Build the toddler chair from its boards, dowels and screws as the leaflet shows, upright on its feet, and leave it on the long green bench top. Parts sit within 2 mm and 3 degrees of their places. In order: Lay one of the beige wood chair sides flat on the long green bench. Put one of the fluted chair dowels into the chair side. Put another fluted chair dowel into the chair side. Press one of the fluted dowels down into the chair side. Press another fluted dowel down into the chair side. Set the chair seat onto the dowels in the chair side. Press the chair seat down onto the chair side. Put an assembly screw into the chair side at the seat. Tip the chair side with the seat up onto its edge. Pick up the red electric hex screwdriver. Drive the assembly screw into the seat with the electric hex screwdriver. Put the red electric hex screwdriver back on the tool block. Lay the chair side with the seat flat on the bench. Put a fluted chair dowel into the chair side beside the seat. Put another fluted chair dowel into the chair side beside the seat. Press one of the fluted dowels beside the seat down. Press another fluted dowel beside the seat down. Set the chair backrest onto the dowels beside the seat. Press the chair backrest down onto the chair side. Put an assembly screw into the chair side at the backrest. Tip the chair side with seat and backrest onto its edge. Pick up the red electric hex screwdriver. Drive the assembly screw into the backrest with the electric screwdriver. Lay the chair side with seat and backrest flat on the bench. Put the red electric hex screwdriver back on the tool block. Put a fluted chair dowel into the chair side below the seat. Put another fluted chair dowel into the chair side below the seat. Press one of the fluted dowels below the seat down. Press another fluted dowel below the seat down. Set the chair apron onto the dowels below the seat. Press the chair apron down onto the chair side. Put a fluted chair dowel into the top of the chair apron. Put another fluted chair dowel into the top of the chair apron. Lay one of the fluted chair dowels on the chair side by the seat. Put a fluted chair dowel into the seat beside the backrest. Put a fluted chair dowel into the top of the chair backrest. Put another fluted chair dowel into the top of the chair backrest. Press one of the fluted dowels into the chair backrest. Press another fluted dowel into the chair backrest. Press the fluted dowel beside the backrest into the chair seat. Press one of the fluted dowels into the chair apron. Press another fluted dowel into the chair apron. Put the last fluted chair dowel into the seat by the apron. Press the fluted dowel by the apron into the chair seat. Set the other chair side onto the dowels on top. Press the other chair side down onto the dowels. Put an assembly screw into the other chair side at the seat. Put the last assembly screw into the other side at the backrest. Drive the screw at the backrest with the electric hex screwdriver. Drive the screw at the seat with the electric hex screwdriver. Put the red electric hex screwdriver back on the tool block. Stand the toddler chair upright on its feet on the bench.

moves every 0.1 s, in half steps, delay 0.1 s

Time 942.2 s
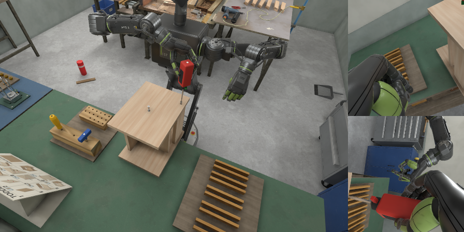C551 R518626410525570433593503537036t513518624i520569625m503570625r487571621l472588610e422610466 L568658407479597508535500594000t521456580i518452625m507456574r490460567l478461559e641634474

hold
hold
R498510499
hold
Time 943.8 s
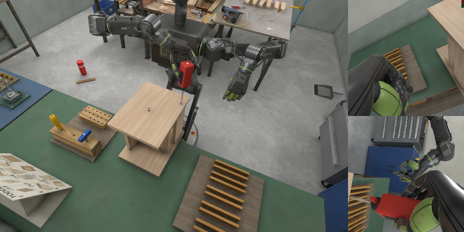C551 R518628410525570433593503537036t513518624i521568625m504570625r487572621l472588610e422611466 L568658407479597508535500594000t521456580i518452625m507456574r490460567l478461559e641634474

hold
hold
R498510499
hold
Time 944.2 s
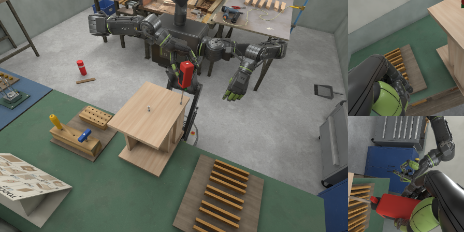C551 R518628410525570433593503537036t513518624i521568625m504570625r487572621l472588610e422611466 L568658407479597508535500594000t521456580i518452625m507456574r490460567l478461559e641634474

hold
R498510499
hold
hold
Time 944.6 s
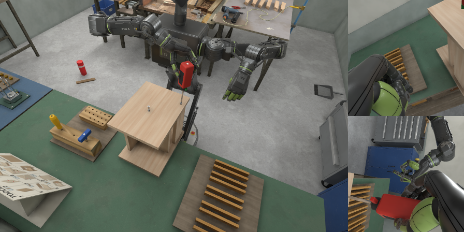C551 R518628410525570433593503537037t513518625i521568624m504570624r487572621l472588610e422611466 L568658407479597508535500594000t521456580i518452625m507456574r490460567l478461559e641634474

hold
hold
hold
R498510499
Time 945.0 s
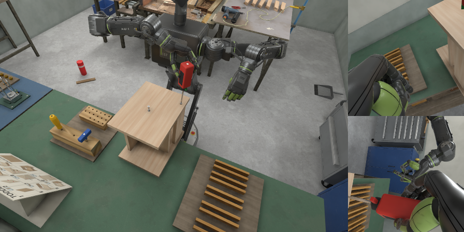C551 R518628410525570433593503537037t513518625i521568624m504570624r487572621l472588610e422611466 L568658407479597508535500594000t521456580i518452625m507456574r490460567l478461559e641634474

Ri500485496m499492498r500495499
hold
hold
R496510499
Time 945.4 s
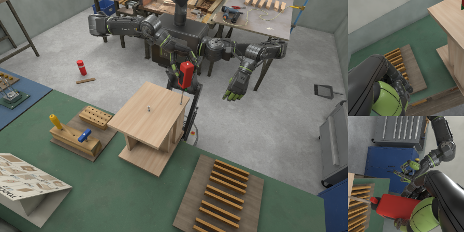C551 R518629410525570433593503538037t513518625i522568624m504570624r487572621l472588610e422611466 L568658407479597508535500594000t521456580i518452625m507456574r490460567l478461559e641634474

hold
R498510499
hold
hold
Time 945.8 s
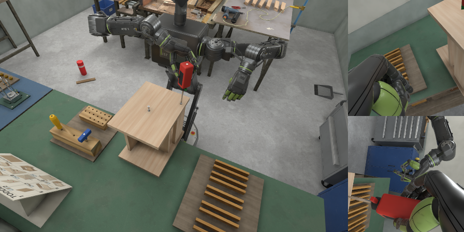C551 R518629410524570433593503537037t514518625i521568625m503571624r487572621l472588610e422611466 L568658407479597508535500594000t521456580i518452625m507456574r490460567l478461559e641634474

hold
hold
R498508499503506499500
R498508499
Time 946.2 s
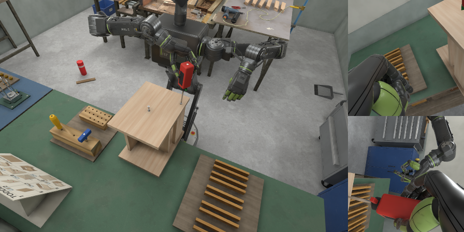C551 R518629410525570433593503537037t514518625i522568624m503571624r487573621l472588610e422611466 L568658407479597508535500594000t521456580i518452625m507456574r490460567l478461559e641634474

hold
hold
R498506499
hold
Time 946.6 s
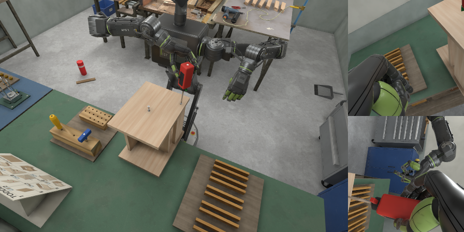C551 R518629410525570433592503538037t514517625i522568624m504571624r487573622l472588610e422612466 L568658407479597508535500594000t521456580i518452625m507456574r490460567l478461559e641634474

hold
hold
hold
R500510500
R500512500
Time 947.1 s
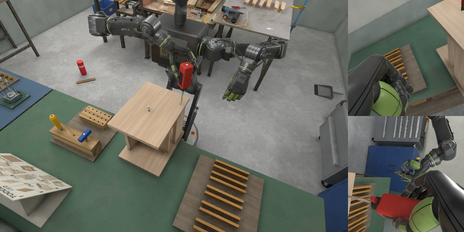C551 R518629410524570433593503536037t517518625i522569625m503571625r487573622l472588610e422611466 L568658407479597508535500594000t521456580i518452625m507456574r490460567l478461559e641634474

hold
R500514500
hold
hold
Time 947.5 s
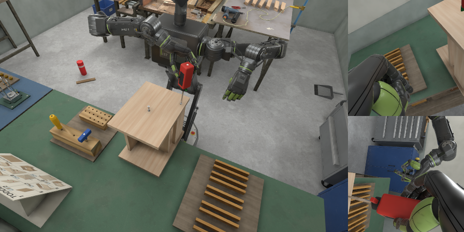C551 R518629410525570433593503537037t514518625i522568625m503571624r487574622l472588610e422611466 L568658407479597508535500594000t521456580i518452625m507456574r490460567l478461559e641634474

hold
R498512499
R497512501
hold
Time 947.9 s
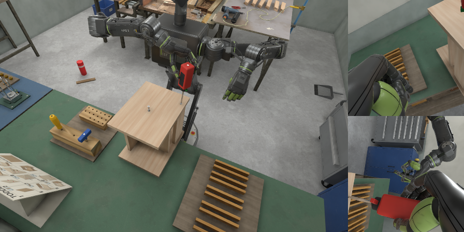C551 R518630410526570433593503538038t514517625i522568624m503572624r487574622l472588610e422612466 L568658407479597508535500594000t521456580i518452625m507456574r490460567l478461559e641634474

R498514499
hold
hold
R498514499
